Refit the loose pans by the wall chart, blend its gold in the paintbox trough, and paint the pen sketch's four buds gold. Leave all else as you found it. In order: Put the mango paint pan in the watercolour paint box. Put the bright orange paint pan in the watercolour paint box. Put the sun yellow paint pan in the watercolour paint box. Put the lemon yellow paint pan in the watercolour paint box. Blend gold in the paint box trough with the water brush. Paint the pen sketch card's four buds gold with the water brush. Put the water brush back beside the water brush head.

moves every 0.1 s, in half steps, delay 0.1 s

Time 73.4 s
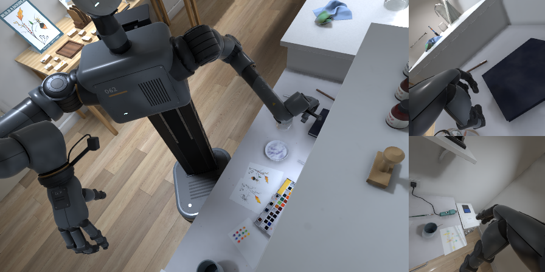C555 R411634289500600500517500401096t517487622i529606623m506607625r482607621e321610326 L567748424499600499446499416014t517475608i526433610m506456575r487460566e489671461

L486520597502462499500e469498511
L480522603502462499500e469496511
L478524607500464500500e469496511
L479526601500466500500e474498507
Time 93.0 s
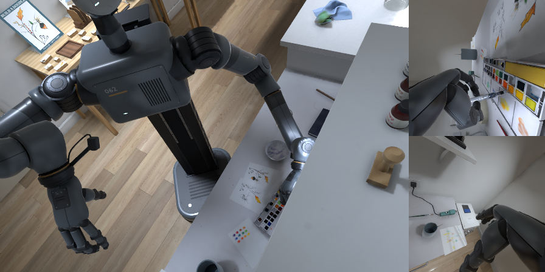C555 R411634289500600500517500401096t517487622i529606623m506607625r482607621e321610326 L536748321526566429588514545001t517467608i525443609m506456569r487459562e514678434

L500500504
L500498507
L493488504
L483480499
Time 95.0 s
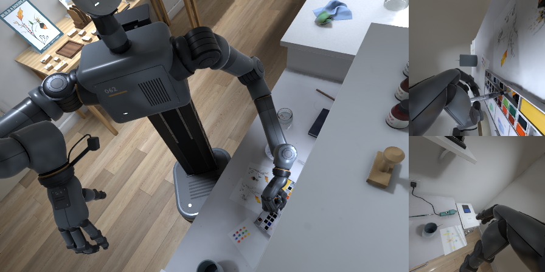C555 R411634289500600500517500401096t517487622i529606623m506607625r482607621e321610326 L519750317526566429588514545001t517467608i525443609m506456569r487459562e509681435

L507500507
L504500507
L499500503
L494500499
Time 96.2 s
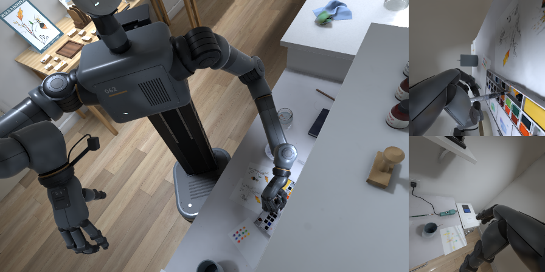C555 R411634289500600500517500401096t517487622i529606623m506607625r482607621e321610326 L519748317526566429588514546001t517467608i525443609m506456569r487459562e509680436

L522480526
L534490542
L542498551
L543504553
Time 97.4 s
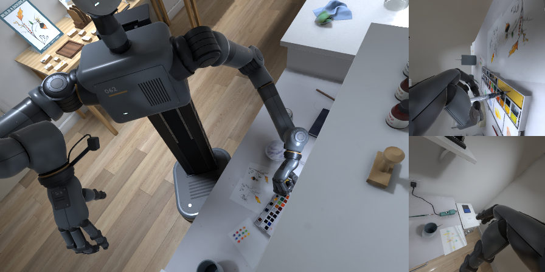C555 R411634289500600500517500401096t517487622i529606623m506607625r482607621e321610326 L531748331526566429588514545001t517467608i525443609m506456569r487459562e509676443

L483500480
L484500479
L485498481
L489490490
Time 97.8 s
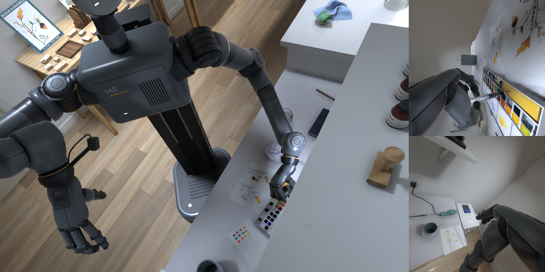C555 R411634289500600500517500401096t517487622i529606623m506607625r482607621e321610326 L527748327526566429588514546001t517467608i525443609m506456569r487459562e510677441

L498484504
L516486518
L530494528
L529506527
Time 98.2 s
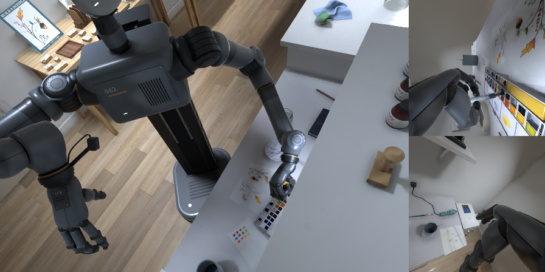C555 R411634289500600500517500401096t517487622i529606623m506607625r482607621e321610326 L530745330526566429588514546001t517467608i525443609m506456569r487459562e511675444

L522514519
L512514507
L503508501
L493502493
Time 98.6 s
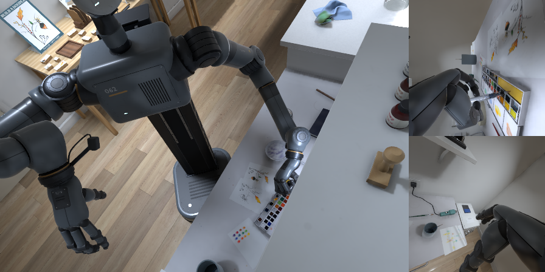C555 R411634289500600500517500401096t517487622i529606623m506607625r482607621e321610326 L533748332526566429588514545001t517467608i525443609m506456569r487459562e510675444

L488500484
L484500479
L483500477
L483498477
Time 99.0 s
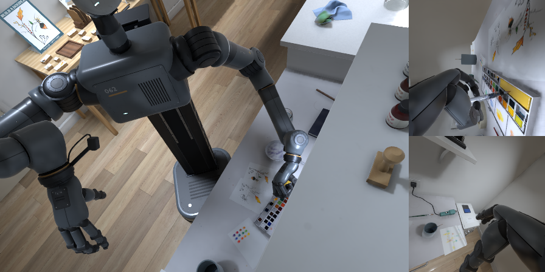C555 R411634289500600500517500401096t517487622i529606623m506607625r482607621e321610326 L530748328526566429588514545001t517467608i525443609m506456569r487459562e510677441

L485498481
L490492492
L496484500
L498488504
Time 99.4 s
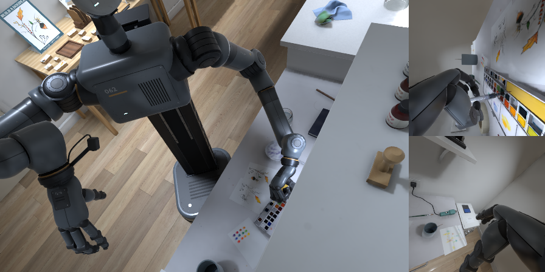C555 R411634289500600500517500401096t517487622i529606623m506607625r482607621e321610326 L528746326526566429588514546001t517467608i525443609m506456569r487459562e511676441

hold
L500500500
hold
L502500503
L514500522
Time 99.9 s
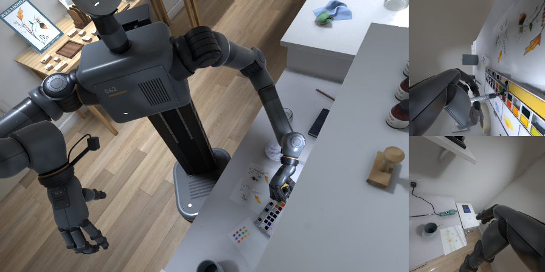C555 R411634289500600500517500401096t517487622i529606623m506607625r482607621e321610326 L528746326526566429588514545001t517467608i525443609m506456569r487459562e511676442

L526502538
L528508539
L523514533
L512512516
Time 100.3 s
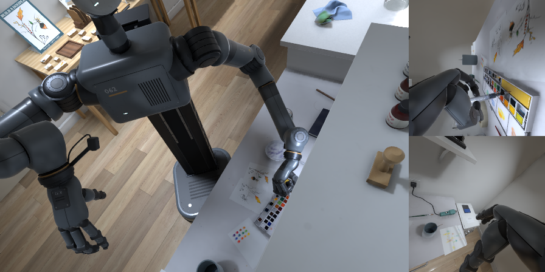C555 R411634289500600500517500401096t517487622i529606623m506607625r482607621e321610326 L532747333526566429588514545001t517467608i525443609m506456569r487459562e510675445

L506510501
L495504489
L486500483e495510492
L483500480
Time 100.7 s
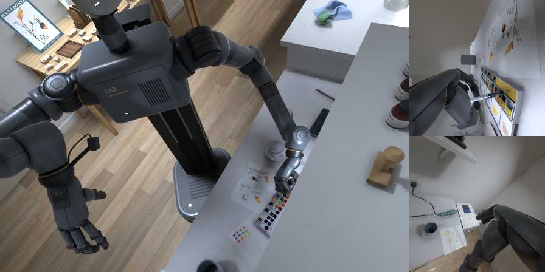C555 R411634289500600500517500401096t517487622i529606623m506607625r482607621e321610326 L533749333526566429588514545001t517467608i525443609m506456569r487459562e509676443

L484500482
L483500480
L483500480
L483498480
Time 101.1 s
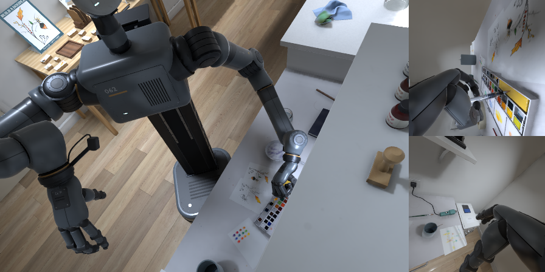C555 R411634289500600500517500401096t517487622i529606623m506607625r482607621e321610326 L529749329526566429588514546001t517467608i525443609m506456569r487459562e509677441

L485498484
L488490493
L496482505
L509486513
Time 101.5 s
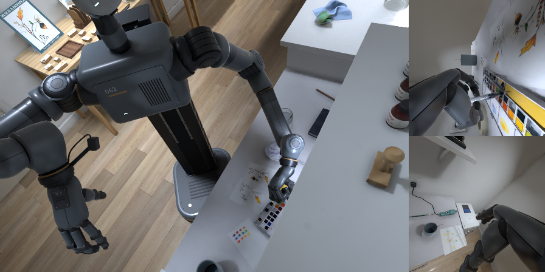C555 R411634289500600500517500401096t517487622i529606623m506607625r482607621e321610326 L526747326526566429588514546001t517467608i525443609m506456569r487459562e510677442

L518496521
L530500528
L535502532
L528508525
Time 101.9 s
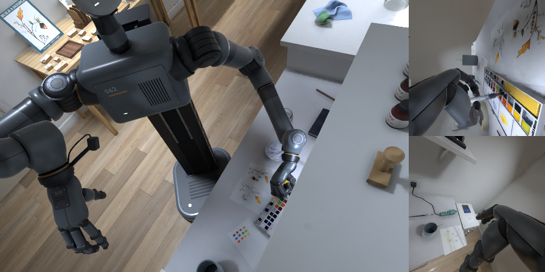C555 R411634289500600500517500401096t517487622i529606623m506607625r482607621e321610326 L531746331526566429588514546001t517467608i525443609m506456569r487459562e510675444

L516512514
L507510503
L502506496
L495504489
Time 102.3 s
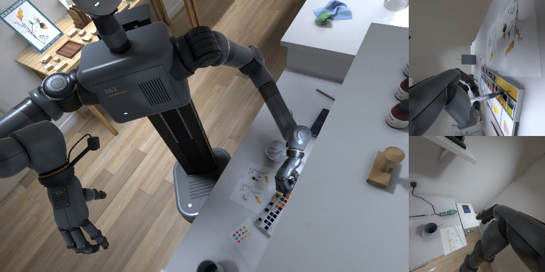C555 R411634289500600500517500401096t517487622i529606623m506607625r482607621e321610326 L534748334526566429588514545001t517467608i525443609m506456569r487459562e510675444

L488502484
L484500482
L483500480
L483500480
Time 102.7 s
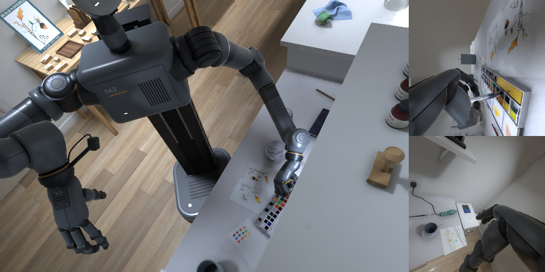C555 R411634289500600500517500401096t517487622i529606623m506607625r482607621e321610326 L532749331526566429588514546001t517467608i525443609m506456569r487459562e510677442

L484500479t502497499
L485500481
L485500484
L488498489
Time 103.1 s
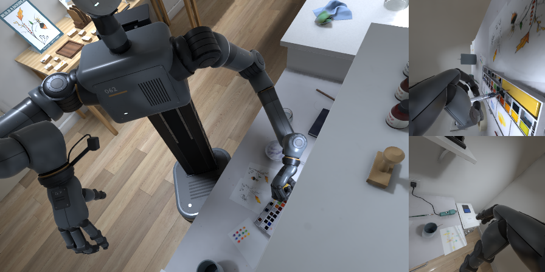C555 R411634289500600500517500401096t517487622i529606623m506607625r482607621e321610326 L528749326526566429588514546001t518467608i525443609m506456569r487459562e510678440

hold
L500500500
hold
hold
